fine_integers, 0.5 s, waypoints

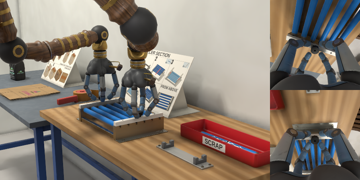R 593 1 97, 0 0 -100, -68 74 0, 47, tips 0 -33 179, 34 0 179, 0 34 179, -33 0 179. L 592 315 99, 0 0 -100, -38 -92 0, 48, tips 0 34 179, 34 0 179, 0 -33 179, -34 0 178. Base. Camera -309 -1430 582, 51 83 -23, 85 -53 -2
59258,92,9745,-11396,29268,-46,4744,0,-3333,17874,3369,-35,17927,-4,3371,17913,-3334,-25,17868,59190,31525,9861,30790,-6119,0,4768,0,3387,17868,3367,-11,17883,-12,-3341,17862,-3357,40,17844,0,0,0

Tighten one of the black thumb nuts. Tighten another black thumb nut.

59274,136,9830,-23375,21090,-24,4740,0,-3340,17874,3295,-36,17838,-3,3303,17825,-3313,-23,17901,59121,31567,9828,30267,8282,-48,4736,0,3396,17866,3387,-11,17893,-12,-3306,17814,-3310,41,17855,73,-48,-1
